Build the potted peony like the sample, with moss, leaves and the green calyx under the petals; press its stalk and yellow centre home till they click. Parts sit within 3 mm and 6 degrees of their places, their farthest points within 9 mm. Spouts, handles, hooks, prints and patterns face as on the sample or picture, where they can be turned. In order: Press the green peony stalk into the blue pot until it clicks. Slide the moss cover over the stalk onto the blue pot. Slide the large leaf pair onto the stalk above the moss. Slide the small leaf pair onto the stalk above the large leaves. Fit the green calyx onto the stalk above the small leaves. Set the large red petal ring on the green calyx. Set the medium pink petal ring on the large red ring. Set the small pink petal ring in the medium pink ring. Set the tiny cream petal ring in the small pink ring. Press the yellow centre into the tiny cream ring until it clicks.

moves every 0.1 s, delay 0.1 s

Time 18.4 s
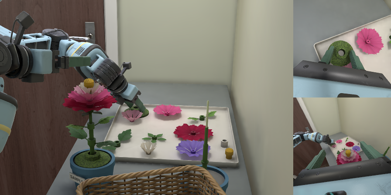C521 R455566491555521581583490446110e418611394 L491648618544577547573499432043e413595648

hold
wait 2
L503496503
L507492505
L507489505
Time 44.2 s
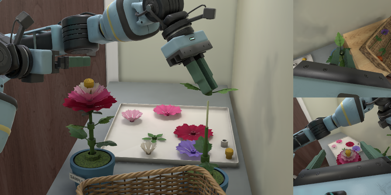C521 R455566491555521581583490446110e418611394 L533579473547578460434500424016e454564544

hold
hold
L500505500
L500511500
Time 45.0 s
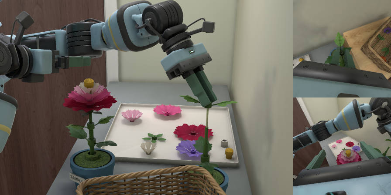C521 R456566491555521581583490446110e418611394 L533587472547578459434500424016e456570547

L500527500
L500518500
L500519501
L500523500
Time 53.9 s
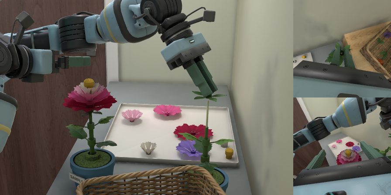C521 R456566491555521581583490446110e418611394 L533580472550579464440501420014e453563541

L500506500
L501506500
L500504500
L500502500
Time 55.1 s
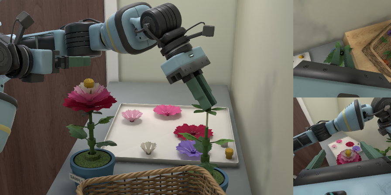C521 R456566491555521581583490446110e418611394 L533589472550579464440501420014e455569545

L500519500
L500517500
L500513500500500500510
L500507500500500500505
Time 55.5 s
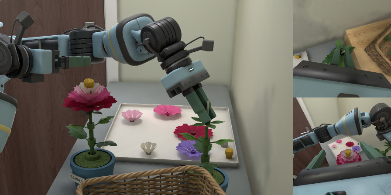C521 R456566491555521581583490446110e418611394 L533596472550579464440501420016e457573548

hold
hold
hold
hold
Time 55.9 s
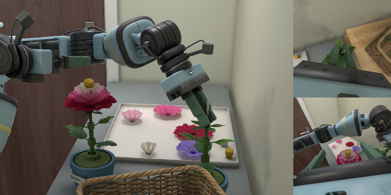C521 R456566491555521581583490446110e418611394 L533597472550579464440501420019e458575549

hold
hold
hold
hold
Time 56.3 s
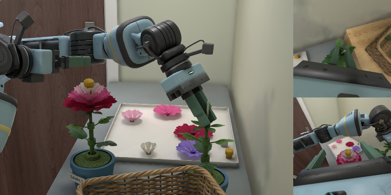C521 R456566491555521581583490446110e418611394 L533597472550579464440501420019e458574549

hold
L495494504
L491488509
L487487521
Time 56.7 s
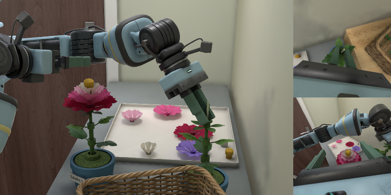C521 R456566491555521581583490446110e418611394 L532596473550579464440501420019e458574550

L485490532500499500513
L491494544500497500500
L499498551499495501500
L503502553499493501500
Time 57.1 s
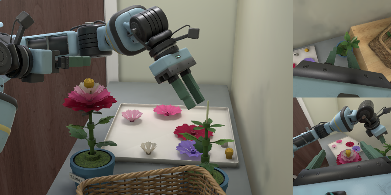C521 R455566491555521581583490446110e418611394 L527592488551579465443501418032e461574567

L505505553500492500500
L505510552501491500500
L505517551500490501500
L505523549500490500500
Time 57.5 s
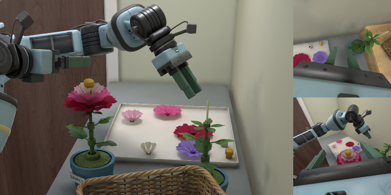C521 R455566491555521581583490446110e418611394 L529595511555579472454501411032e460577586

L506526548500489500500
L505529546500489500500
L504530544500489500500
L504531544500489500500e489512527
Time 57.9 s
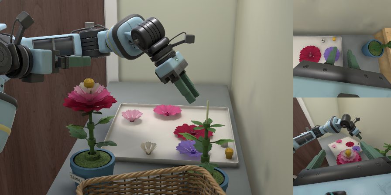C521 R456566491555521581583490446110e418611394 L532607532559578481469500405032e457584602

L505531544500489500500e488510526
L505532544501490500500
L505531543501491500500
L504531543500491500500
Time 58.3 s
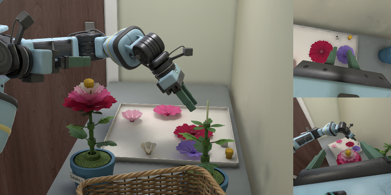C521 R455566491555521581583490446110e418611394 L534620551561578490484501401032e451590613

L504532542500492500500
L504531538500494500500
L503530531500495500500
L502524519
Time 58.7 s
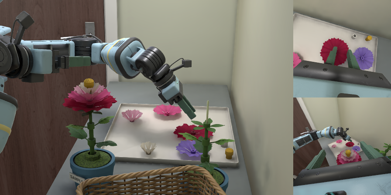C521 R456566491555521581583490446110e418611394 L536634568562578497495500400032e445595622

L501518509500499500500
L500509503
hold
L500500500
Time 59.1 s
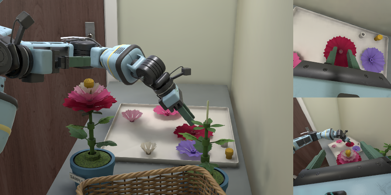C521 R456566491555521581583490446110e418611394 L536641572562578498496500400032e443599624

hold
L501501500500500500487
L503505500
L505510500
L506515499
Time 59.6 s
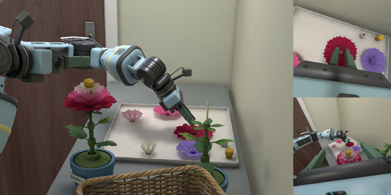C521 R455566491555521581583490446110e418611394 L537642572562578498497500400019e443599623

L506517499
L503516500e501504497
L501512501e500501499
L500506500
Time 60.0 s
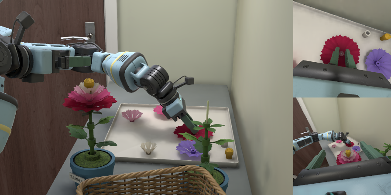C521 R456566491555521581583490446110e418611394 L539649572562578498496500400019e444601621

hold
hold
L499504500500500501496
hold
hold
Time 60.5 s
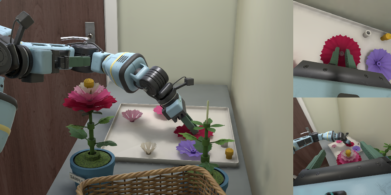C521 R455566491555521581583490446110e418611394 L539649572563578498497500400018e444601621

L500503500500500501497
hold
hold
L500503500500500500495
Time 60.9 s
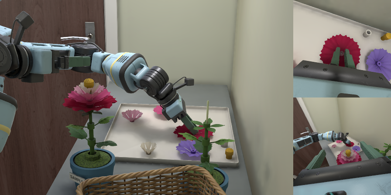C521 R455566491555521581583490446110e418611394 L539649572562578498496500400016e444601621

hold
hold
hold
L500495499
L500485498
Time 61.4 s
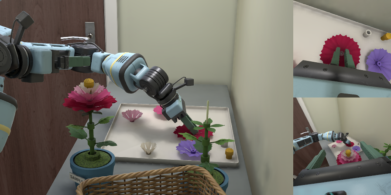C521 R455566491555521581583490446110e418611394 L539649572563578498497500400015e444601621

L500470493499502500500
L499461487500505500500
L499458477500509500500
L499459469500512501500
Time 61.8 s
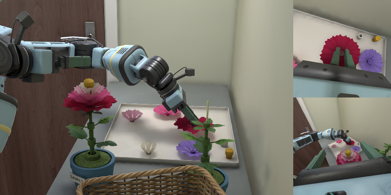C521 R456566491555521581583490446110e418611394 L539638569562578496493500400015e445597621

L499460463500515501500
L498463460500517500500e511483485
L498465457500517499500
L498466457500517500500
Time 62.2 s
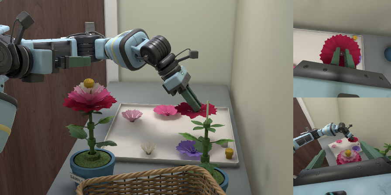C521 R456566491555521581583490446110e418611394 L538621554559579483472500404015e450591616

L498467457500517500500
L498467457500516500500
L497467457499514500500
L497467457499511500500
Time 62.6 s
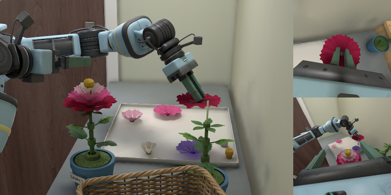C521 R456566491555521581583490446110e418611394 L537607535553579469449501414015e455585605

L498468458500506500500
L498468458
L498469457
L498471456
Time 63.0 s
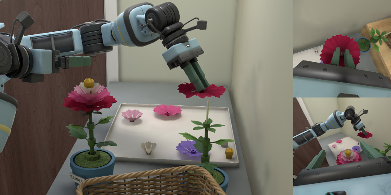C521 R456566491555521581583490446110e418611394 L536592516549579463440500420015e459577590

L498473455
L498476454
L498481452
L498486451
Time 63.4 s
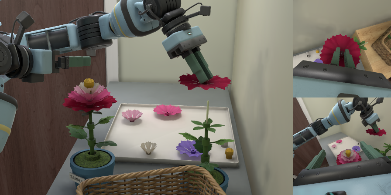C521 R456566491555521581583490446110e418611394 L535580497549579463440500420015e460568570

L498493452
L499499457
L499506470
L500508483
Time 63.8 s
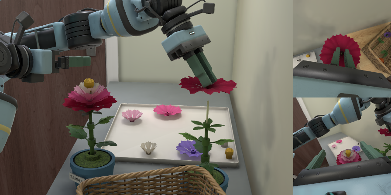C521 R456566491555521581583490446110e418611394 L534577477549579463440500420015e454562546

L501506494
hold
hold
L500501500
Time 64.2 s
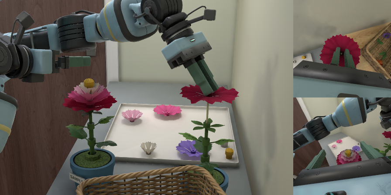C521 R456566491555521581583490446110e418611394 L533579472550579463440501420015e452562541

L500503501
L500505501
L500505500
L500505500
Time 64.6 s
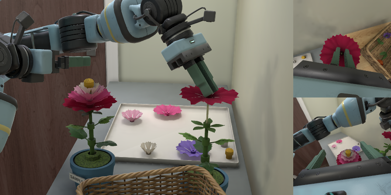C521 R456566491555521581583490446110e418611394 L533580472550579463440501420015e453563542

L500506500
L500506500
hold
hold
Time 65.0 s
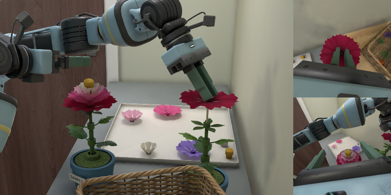C521 R456566491555521581583490446110e418611394 L533583472550579463440501420015e454565543

L500500500
hold
L500501500
L500507500
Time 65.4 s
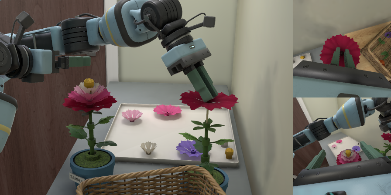C521 R456566491555521581583490446110e418611394 L533583472550579463440501420015e454565543

L500513500
L500519500
L500521500
L500519500
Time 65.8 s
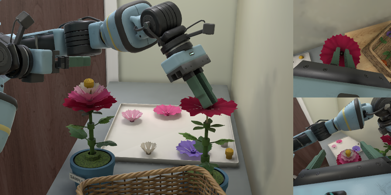C521 R456566491555521581583490446110e418611394 L533588472550579464440501420015e456568546

L500515500500500500510
L500508500500500500503
hold
hold
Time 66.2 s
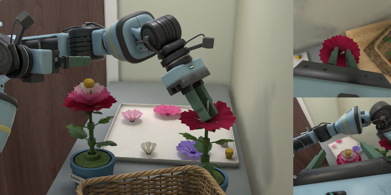C521 R456566491555521581583490446110e418611394 L533594472550578463440501420023e457572549

hold
L500500500
hold
hold
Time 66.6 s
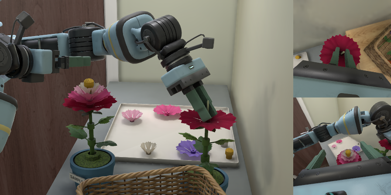C521 R456566491555521581583490446110e418611394 L533594472550579463440501420018e457572549

hold
L497492502
L493483506
L485478515
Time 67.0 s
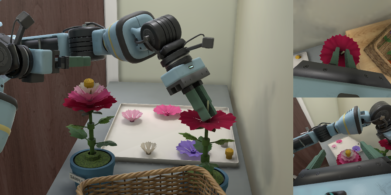C521 R456566491555521581583490446110e418611394 L533593472550579463440501420018e457571549

L480480526500499500514
L483487540500496500500
L490495550500494500500
L495500555500492501500
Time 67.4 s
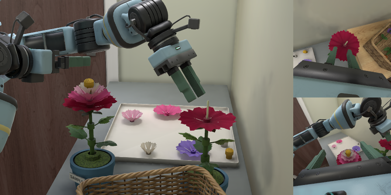C521 R455566491555521581583490446110e418611394 L526585483551578465442501418032e460569565

L497503556500491501500
L497507556500491501500
L497512555501490501500
L497516553501489500500e491507543
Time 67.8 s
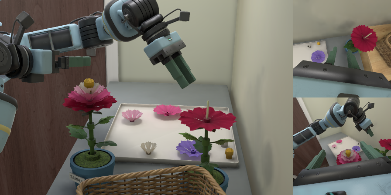C521 R456566491555521581583490446110e418611394 L524586507555578471453500412032e459571587

L497520552500488500500e489508541
L497522552500488501500
L497523552500487501500
L496523550500487500500
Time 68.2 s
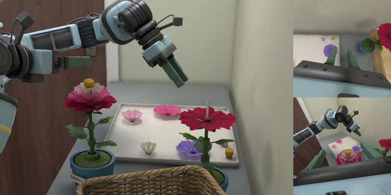C521 R455566491555521581583490446110e418611394 L523595530559578481469500405032e455576605

L496525550500487500500
L496524551500487500500
L496524551501487501500
L496525551501487501500e480508527
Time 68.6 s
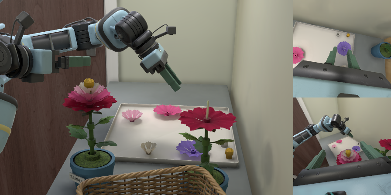C521 R456566491555521581583490446110e418611394 L521605552562578493489500401032e447582620

L496524550500487500500e477507528
L496524550500488500500e478508524
L496525551500489500500e477508523
L496525551500489500500
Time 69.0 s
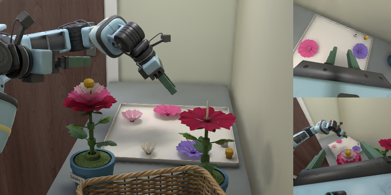C521 R455566491555521581583490446110e418611394 L520615574562578505508500400032e438585631

L495525550500490501500
L496523550500491500500
L496524549500491500500
L496525544500493500500
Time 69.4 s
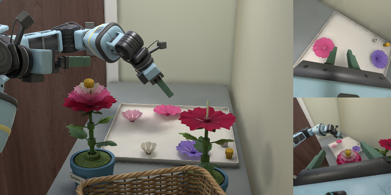C521 R456566491555521581583490446110e418611394 L518626596560579514523500403032e427589640

L497525537500495500500
L498523525
L499518512
L499510504
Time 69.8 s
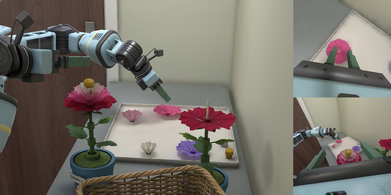C521 R455566491555521581583490446110e418611394 L517637612559579518530499405032e420591645

hold
L500500500
hold
L500500500500501500500
L501500500500508500500
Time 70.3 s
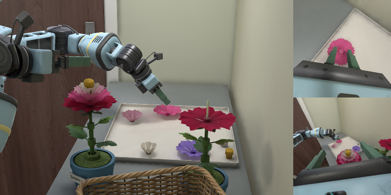C521 R456566491555521581583490446110e418611394 L517639613559579518530499405032e419591645

L501500501501515500500
L500499501500518500500
L500499501500519500500
L500500500500519500500
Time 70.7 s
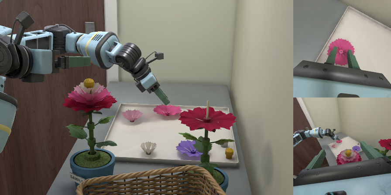C521 R456566491555521581583490446110e418611394 L517639613561579507512500401032e416591647

L500500500500519500500
L501499500500520500500
L501499501500519500500
L500500501500519500500
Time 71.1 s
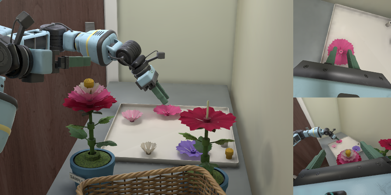C521 R456566491555521581583490446110e418611394 L517639613561579490483500401032e412590649

L499501501500519500500
L499501501500519500500
L500501501500518500500e503497499
L500500500500511500500
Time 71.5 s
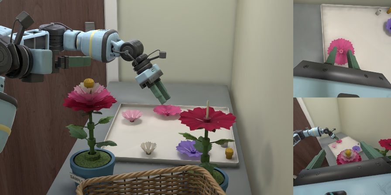C521 R456566491555521581583490446110e418611394 L517639613555579473456500410032e412590649

hold
hold
hold
L503505498500500500486
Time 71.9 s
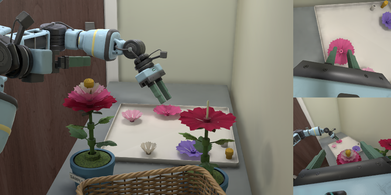C521 R455566491555521581583490446110e418611394 L517639613552579468448500415032e413589649

L505511496
L506517495
L505520497
L503518498
